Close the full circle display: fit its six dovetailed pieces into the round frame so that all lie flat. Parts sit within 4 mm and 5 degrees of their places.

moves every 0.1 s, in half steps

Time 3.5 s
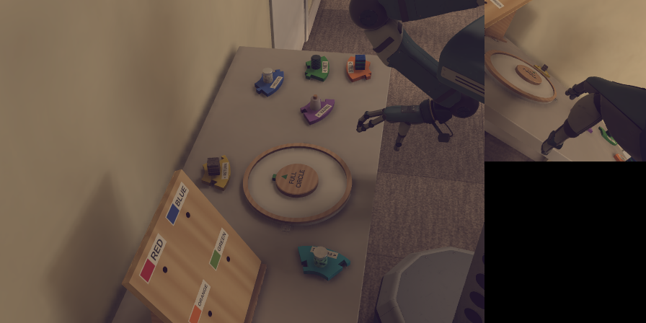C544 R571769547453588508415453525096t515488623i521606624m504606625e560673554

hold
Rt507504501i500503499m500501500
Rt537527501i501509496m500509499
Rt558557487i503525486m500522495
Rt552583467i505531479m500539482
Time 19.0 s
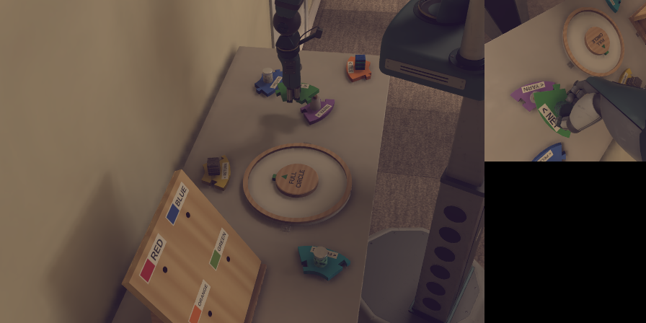C544 R517759602509580560488560421022t513531624i522567597m505571602e533614583

R461500379500416500500
R461498379500418500500
R461500382500418500500
R460500385500418500500
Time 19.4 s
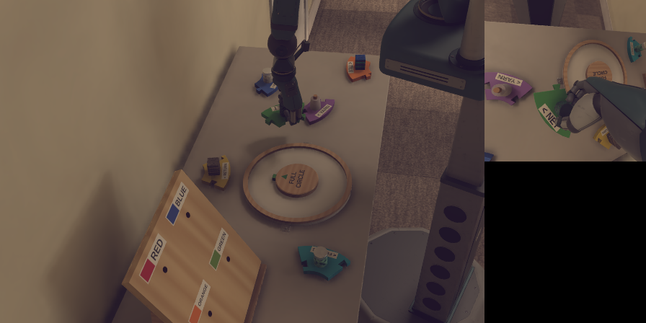C544 R507759574470580552539560430022t513531624i522567597m505571602e529614563

R459500386500416500500
R459500386500418500500
R460500387500418500500
R459502393500422500500
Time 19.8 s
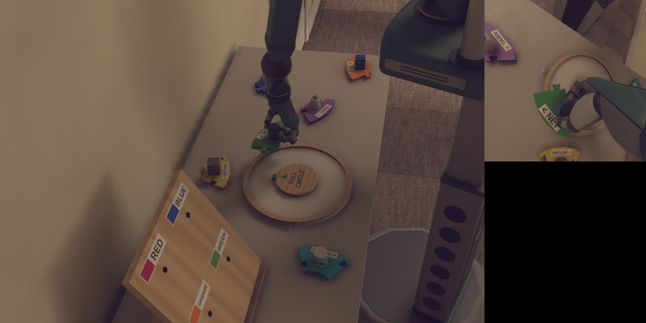C544 R498759549446580527571560464022t513531624i522567597m505571602e529615546

R464514409500432500500
R471526429500446500500
R482538453500464500500
R491542474500480500500
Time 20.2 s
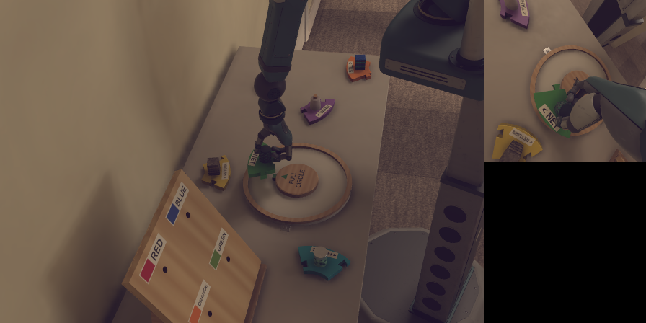C544 R491764533440580504580560494022t513531624i522567597m505571602e528622537

R496534491
R499520498
hold
R500502500
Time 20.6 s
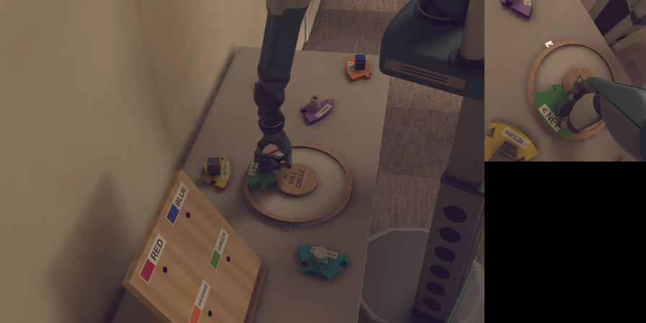C544 R491769531440580503580560497022t513531624i522567597m505571602e527626535

R500500500
hold
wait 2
R498502501
R498506501500502497500
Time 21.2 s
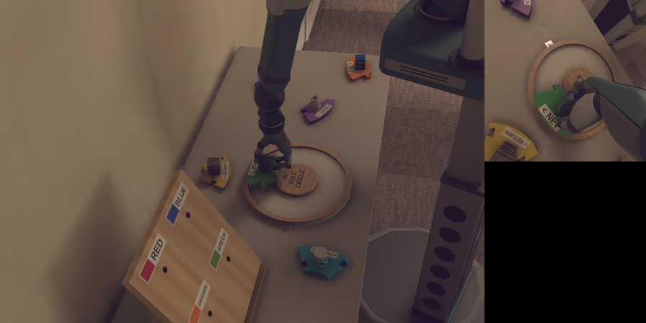C544 R491769531440580503580560497022t513531624i522567597m505571602e527627535

R498510501502504496500
R501514502
R500516500
R500516500
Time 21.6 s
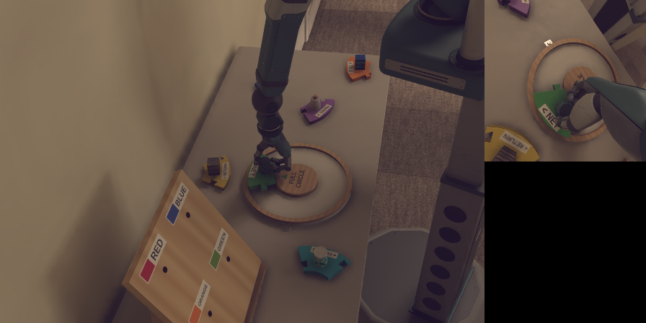C544 R490772531442581504581558496022t513532624i522567597m505571602e526629535

R500516500500500500500
R501516502
R500512503500498500500
R500508503
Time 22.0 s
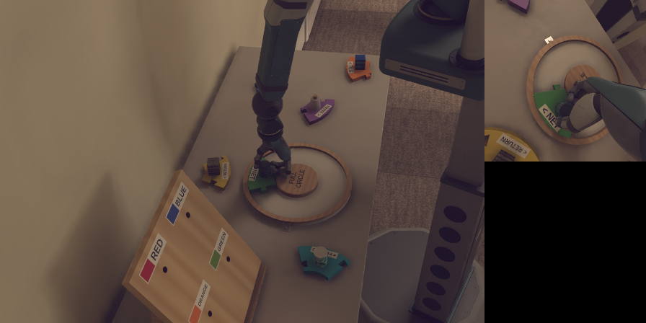C544 R490775532442581504581558496022t513531624i522567597m505571602e525632535

hold
hold
R503502500
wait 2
Rt503491500m500499500
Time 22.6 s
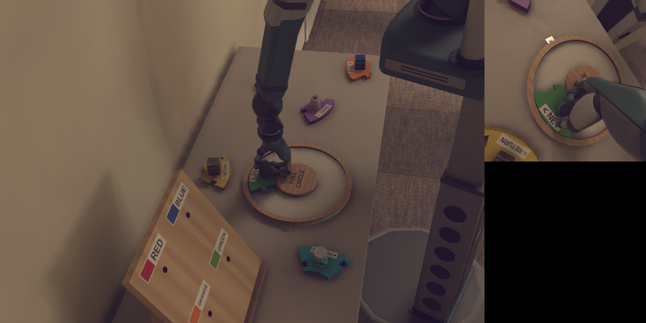C544 R490776532442581504581558496022t513531624i522566596m505570601e525633535

Rt505487501
R500502500t505486501
Rt503486500i500501500m500501500
Rt499490500
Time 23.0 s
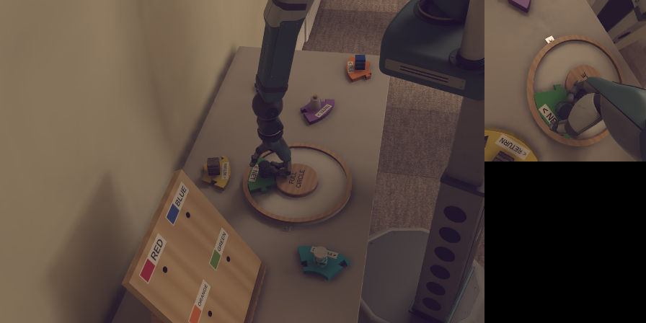C544 R490776532442581504581558496035t517517625i522566596m505569601e525633535

Rt498496499
hold
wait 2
R503498500
R504492499
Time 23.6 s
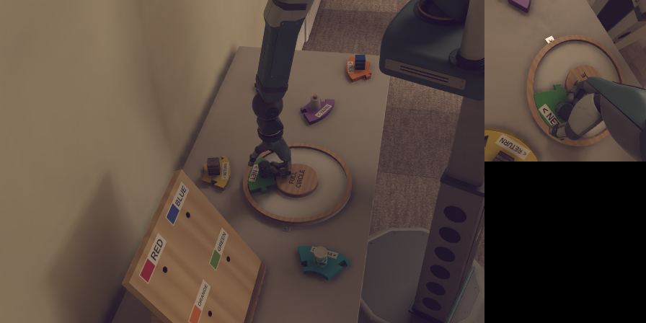C544 R490776532442581504581558496040t516513624i522566596m505570601e525633535

R510470490500502500500
R515448476500506500500
R523436450500516500500
R533438425501524502500
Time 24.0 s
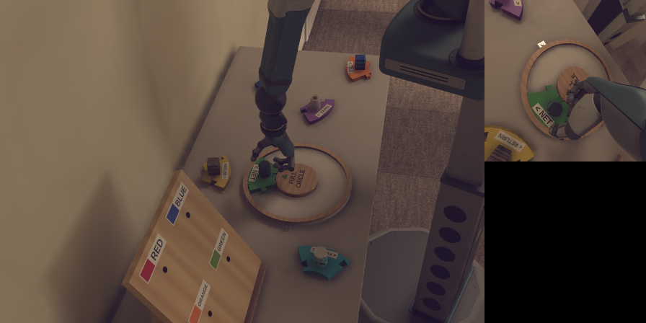C544 R493767527442581507581558492040t516513624i522566596m505570601e529625532

R543460397501532502500
R550484380501538502500
R552498370501542502500
R554500369501542502500
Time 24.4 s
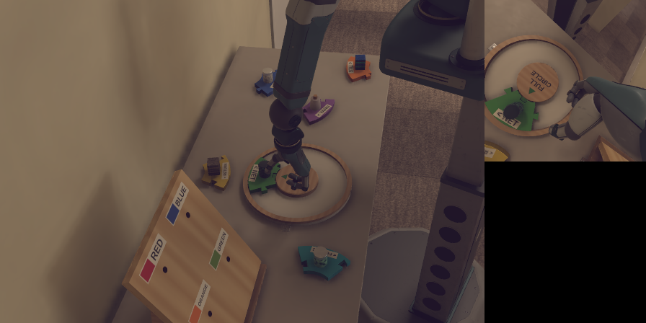C544 R502762508444581520577559475040t516513624i522566596m505570601e538621516

R554500369501542502500
R554502369500544503500
R552502370500542503500
R552502373498542501500
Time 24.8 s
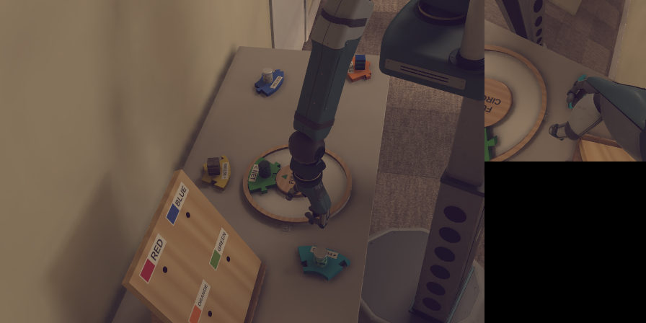C544 R515761478453580538563560451040t516513624i522566596m505570601e548625501

R546502388498536501500
R537502407498530501500
R525506436498520501500
R513510465498512501500
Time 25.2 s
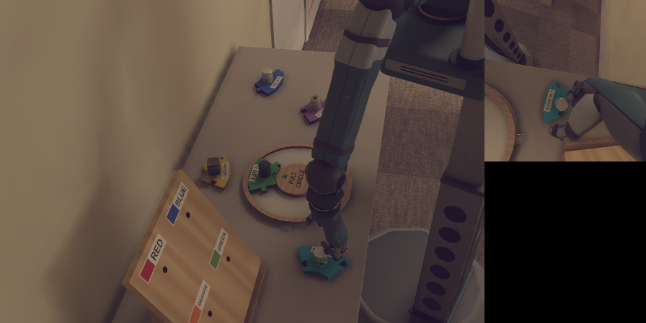C544 R523762459462580547551560439040t516513624i522566596m505570601e556631492

R505514486500506500500
R502514496
R500510500
R500504500
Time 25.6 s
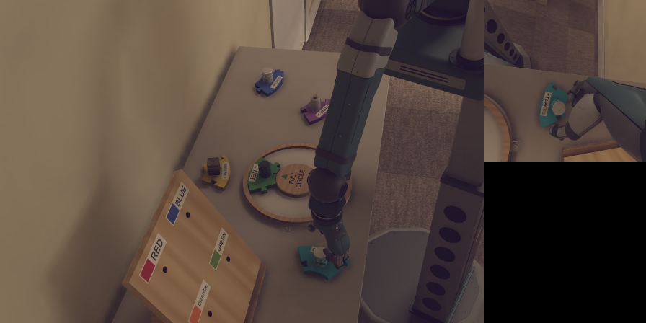C544 R524764457463580548550560437040t516513624i522566596m505570601e556634491

hold
hold
hold
R500502500
R500508500
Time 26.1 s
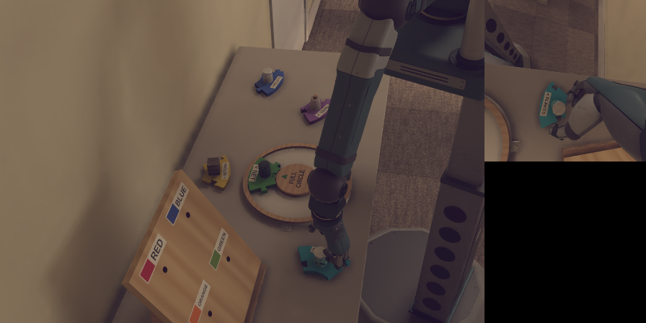C544 R524765457463580548550560438040t516513624i522566596m505570601e556634491

R500518500
R501530502
R501538502
R498542501
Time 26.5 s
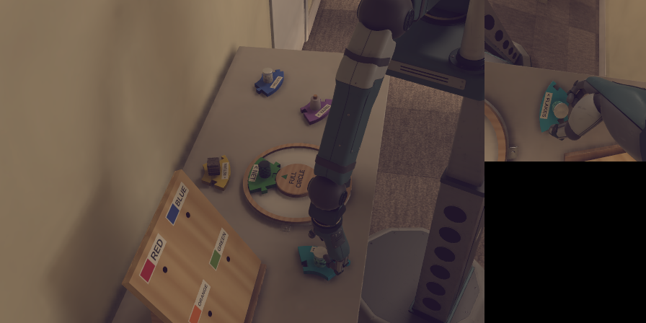C544 R524771458463580548550560438040t516513624i522566596m505570601e555639490

R498542504
R496536505
R496524505
R498512504
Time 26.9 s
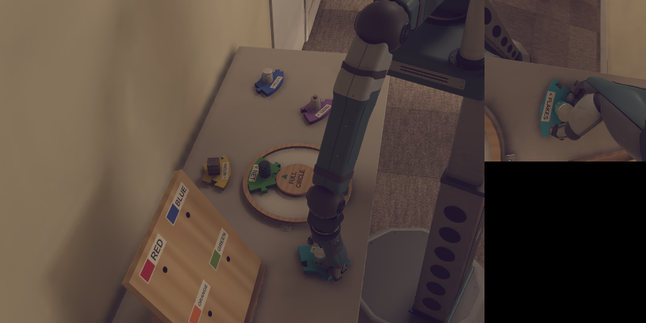C544 R523778458463580548550560438040t516513624i522566596m505570601e554645490

hold
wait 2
R500500500t497508501
Rt497512500
Rt498514499
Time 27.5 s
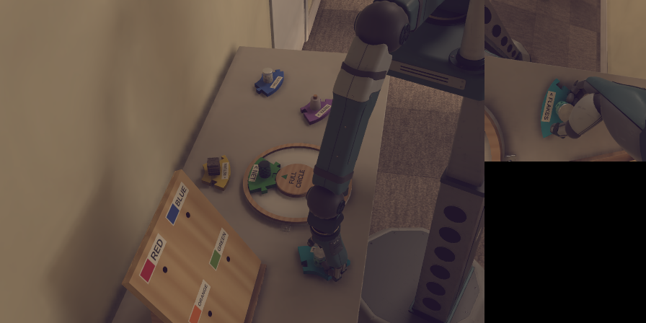C544 R523778458463580547550560438034t513519625i522566596m505570601e554646490

Rt501514498
Rt502514498
Rt502513498
Rt502513498i500499500
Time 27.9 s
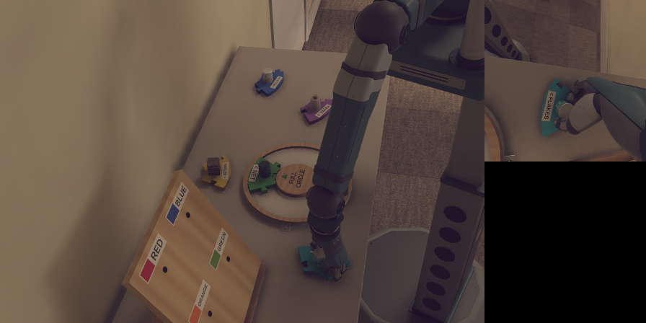C544 R523778458463580547550560437025t514529624i522567596m505570601e554646490

Rt502513497
Rm500499500
Rt501513497
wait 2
R499492506
R498478517500498500500
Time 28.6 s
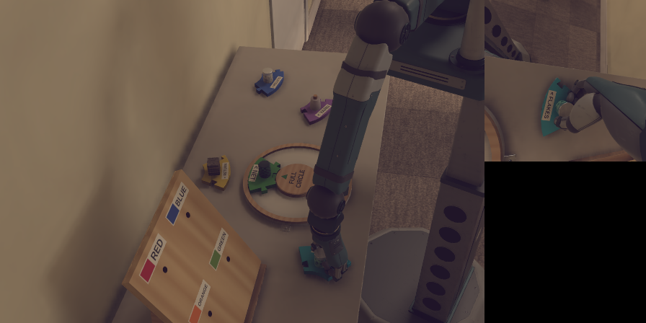C544 R523778458463580547550560437024t514531624i522568596m505571601e554645490

R492446539500492500500
R487418562498486501500
R483404593500480500500
R479408618500476500500
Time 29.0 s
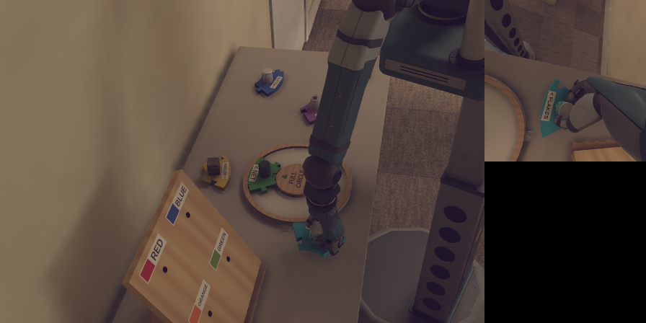C544 R520764470458580543555560442023t514532624i523569596m505571601e552628496

R477436632502474499500
R476464638502472499500
R474486642502470499500
R473494640500470500500
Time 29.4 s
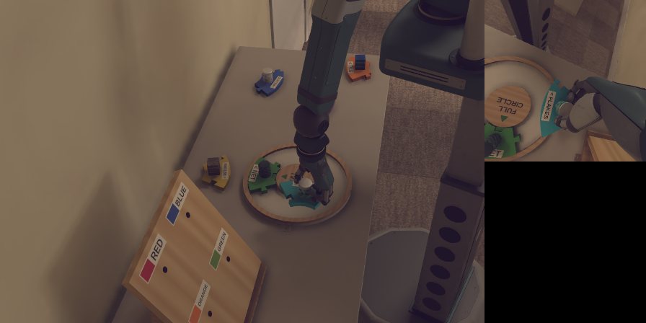C544 R516755494452580536564560452023t514532624i523569596m505571601e546614511

R474500642500470500500
R476500641502472499500
R475502639502472499500
R474508635500472500500
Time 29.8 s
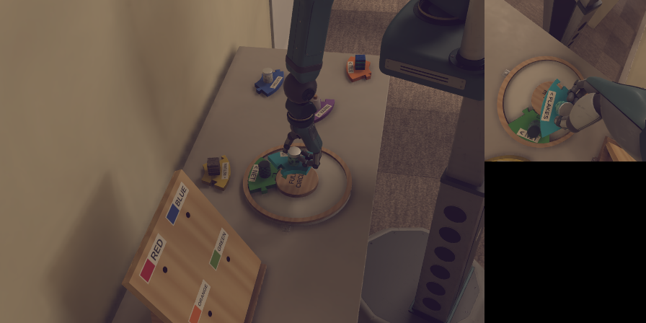C544 R510754525445580524573560468023t514532624i523569596m505571601e537610528

R478526620500474500500
R482544602500480500500
R487556570500486500500
R493556540500492500500
